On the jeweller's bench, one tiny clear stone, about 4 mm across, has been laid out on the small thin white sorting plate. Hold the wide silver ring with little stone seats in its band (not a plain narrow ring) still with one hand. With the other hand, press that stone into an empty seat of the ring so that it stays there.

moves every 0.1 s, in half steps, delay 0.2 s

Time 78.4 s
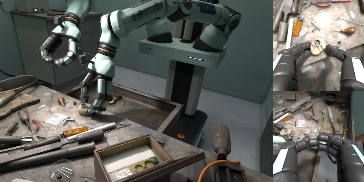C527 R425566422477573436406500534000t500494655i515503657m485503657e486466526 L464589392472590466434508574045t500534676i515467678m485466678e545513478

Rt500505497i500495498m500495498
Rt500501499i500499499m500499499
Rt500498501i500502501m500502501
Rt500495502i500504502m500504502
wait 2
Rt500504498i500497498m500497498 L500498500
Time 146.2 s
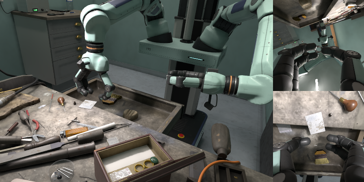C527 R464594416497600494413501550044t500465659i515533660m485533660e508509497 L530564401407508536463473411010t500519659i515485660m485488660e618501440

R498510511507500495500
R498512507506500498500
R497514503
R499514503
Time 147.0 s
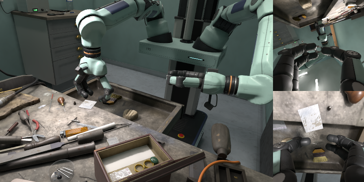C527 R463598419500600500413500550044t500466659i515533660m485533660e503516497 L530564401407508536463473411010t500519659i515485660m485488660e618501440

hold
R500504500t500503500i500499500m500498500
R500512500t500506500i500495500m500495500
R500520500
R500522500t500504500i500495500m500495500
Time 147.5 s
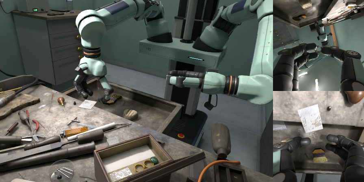C527 R463599419500600500413500550042t500468659i515532660m485532660e503517497 L530564401407508536463473411010t500519659i515485660m485488660e618501440

R500522500t500503500i500495500m500495500
R500522500i500495500m500495500
R499522498t500502500i500495500m500495500
R497522499t500503500i500495500m500495500
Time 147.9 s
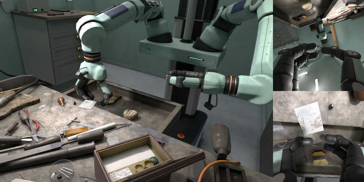C527 R463604419500600500413500550029t500473659i515525660m485525660e502520497 L530564401407508536463473411010t500519659i515485660m485488660e618501440

R498518501t500503500i500495500m500495500
R500512500t500504500i500495500m500495500
Rt500504500i500495500m500495500
Rt500504500i500495500m500495500
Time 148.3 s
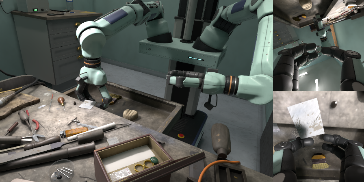C527 R463608419500600500413500550020t500477659i515519660m485519660e501522497 L530564401407508536463473411010t500519659i515485660m485488660e618501440

R500500500t500504499i500495500m500495500
Rt500504499i500495500m500495500
Rt500504500i500495500m500495500
Rt500504500i500495500m500495500
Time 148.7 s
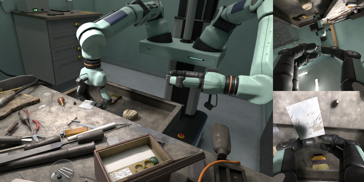C527 R463608419500600500413500550010t500481658i515514660m485514660e501523497 L530564401407508536463473411010t500519659i515485660m485488660e618501440

Rt500504500i500495500m500495500
R500498500t500504500i500496500
R500490500t500504500
R500480500t500504500
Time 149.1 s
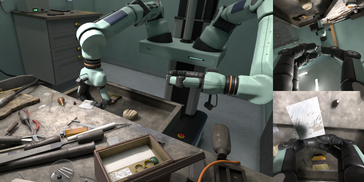C527 R463608419500600500413500550000t500486658i515508660m485508660e501523497 L530564401407508536463473411010t500519659i515485660m485488660e618501440

R500468500t500505500
R501462502t500501499i500498499m500498499
R500458500t500501499i500497499m500497499
R500456496498500501500t500501499
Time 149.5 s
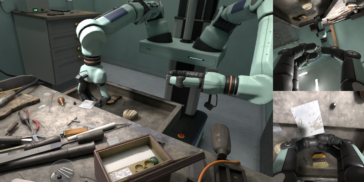C527 R463602419500600500413500550000t500491658i515507660m485507660e502518497 L530564401407508536463473411010t500519659i515485660m485488660e618501440

R500460489496500501500
R500462483493500505500t500501499i500499500m500499500
R500472477489500506500i500501500m500501500
R499484468488500507500m500501500
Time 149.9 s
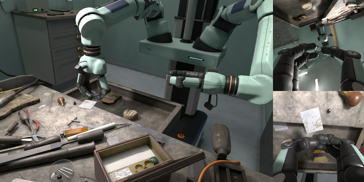C527 R463594417499600498413500550000t500491658i515505659m485505659e503513497 L530564401407508536463473411010t500519659i515485660m485488660e618501440

R495496463486500507500m500500499
R492506462486500509500i500499499m500499499
R495510470488500507500t500501499
R497512480
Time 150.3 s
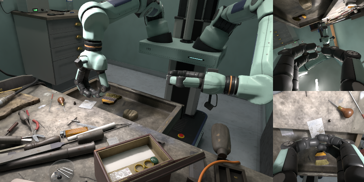C527 R462592409493599488413500550000t500491657i515506659m485506659e505513497 L530564401407508536463473411010t500519659i515485660m485488660e618501440

R496508491496500501500m500499500
Rt500500501i500500501
R499498498
hold
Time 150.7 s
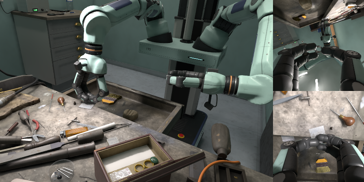C527 R461594406492598485413500550000t500491657i515505659m485505659e505514497 L530564401407508536463473411010t500519659i515485660m485488660e618501440

Rt500501499i500499499
Rt500502499i500498499
R500500500
Rt500501500i500499500
Rt500499500
Ri500501500
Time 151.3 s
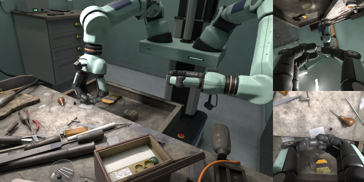C527 R461594406492598484413501550000t500490658i515505660m485505659e505515497 L530564401407508536463473411010t500519659i515485660m485488660e618501440

Ri500500499
Rt500501499i500499499
Rt500502499
hold
R497500499
Rt500500501i500500501
Rt500500501
Rt500500499
Rt500501499i500499499
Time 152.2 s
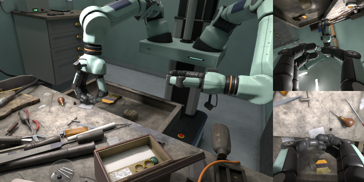C527 R461594406492598484413501550000t500491658i515505659m485505659e504515497 L530564401407508536463473411010t500519659i515485660m485488660e618501440

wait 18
R500502500
hold
hold
hold
L500500500
R500504500 L500504500
R500508500e506512498 L500508500e500508500
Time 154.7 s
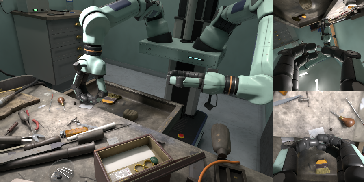C527 R461594406492598484413501550000t500491658i515505659m485505659e504516497 L530564401407508536463473411010t500519659i515485660m485488660e618501440

R500508500e506514498 L500508500e500510500
R500504500
hold
hold
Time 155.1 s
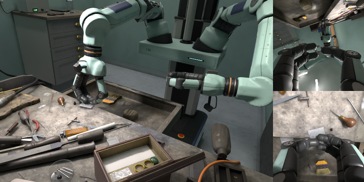C527 R461595406492598484413501550000t500491657i515505659m485505659e504518497 L530565401407508536463473411010t500519659i515485660m485488660e618503440

hold
hold
R500504500 L500502500
R500506500 L500504500
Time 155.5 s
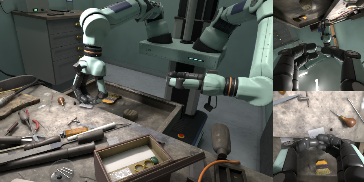C527 R461595406492598484413501550000t500491657i515505659m485505659e504518497 L530565401407508536463473411010t500519659i515485660m485488660e618503440

Rt500501500
hold
hold
hold
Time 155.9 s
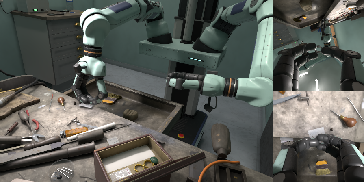C527 R461595406492598484413501550000t500491657i515505659m485505659e504518497 L530566401407508536463473411010t500519659i515485660m485488660e618503440

hold
R500506500e500504500 L500502500e501502502
hold
hold
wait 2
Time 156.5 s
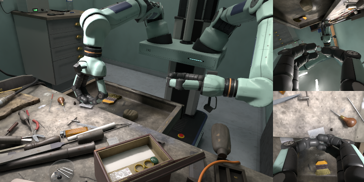C527 R461595406491598484413501550000t500491657i515505659m485505659e505518497 L530566401407508536463473411010t500519659i515485660m485488660e618503440

hold
L500502500
R498508501
hold
hold
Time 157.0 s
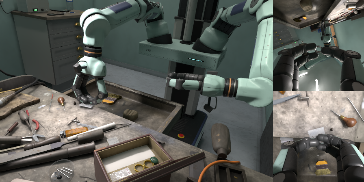C527 R461595406491598484413501550000t500491657i515505658m485505659e504518497 L530566401407508536463473411010t500519659i515485660m485488660e618503440

R500506500
R500502500 L497496499
R500498500e500496500 L499490498e500492500
R500496500 L500490500
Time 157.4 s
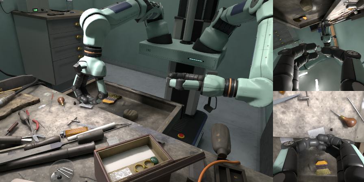C527 R461595406492598484413501550000t500491657i515505659m485505659e504518497 L530566401407508536463473411010t500519659i515485660m485488660e618503440

hold
hold
hold
hold
